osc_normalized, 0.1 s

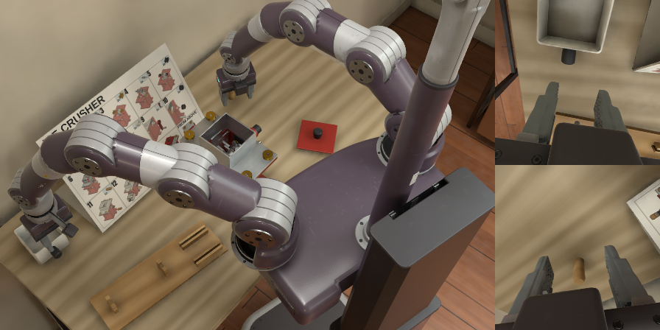R 548 -66 115, 14 -9 -99, 26 97 -5, 62. L 419 521 121, 0 0 -100, 15 -99 0, 44. Base. Camera -363 520 1364, 47 -32 -83, -57 -82 0

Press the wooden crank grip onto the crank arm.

[0.086, -0.092, -0.004, -0.090, -0.117, -0.009, -0.31, 0.000, 0.000, 0.000, 0.000, 0.000, 0.000, 0.07, 0.000, 0.000, 0.000]
